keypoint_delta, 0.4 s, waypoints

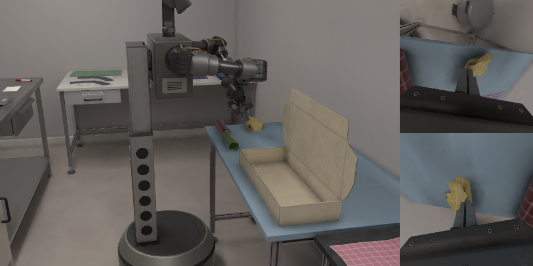R 267 701 2192, 35 87 35, -90 42 -14, 2. L 253 702 2276, 42 91 -4, 90 -41 15, 2. Base. Camera 776, 0 34 94, 100 1 0

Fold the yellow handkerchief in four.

R488511499502498498494502497 L488510498504499501496503500 B500500500
